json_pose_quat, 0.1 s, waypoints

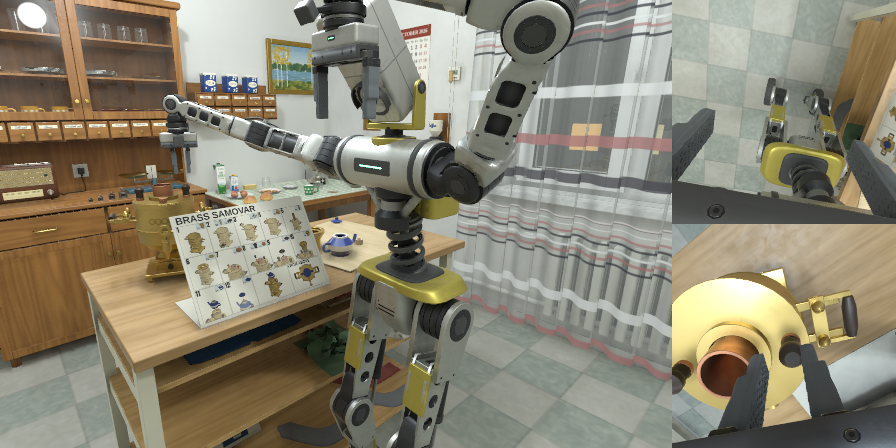R 327 -690 347, 0 0 -100, -95 31 0, 28. L 312 148 527, -1 0 -100, 0 -100 0, 110. Base. Camera 730 668 524, -59 -76 -27, -79 61 -1
{"right": {"position": [0.327, -0.690, 0.347], "rotation": [0.000, -0.587, 0.810, 0.002], "gripper": 0.028}, "left": {"position": [0.312, 0.148, 0.527], "rotation": [0.000, -1.000, 0.000, 0.003], "gripper": 0.110}, "base": [0.000, 0.000, 0.000]}

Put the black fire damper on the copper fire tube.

{"right": {"position": [0.324, -0.690, 0.348], "rotation": [0.002, -0.590, 0.807, 0.000]}, "left": {"position": [0.308, 0.149, 0.528], "rotation": [0.000, -1.000, 0.000, 0.000]}, "base": [-0.068, 0.000, -0.008]}
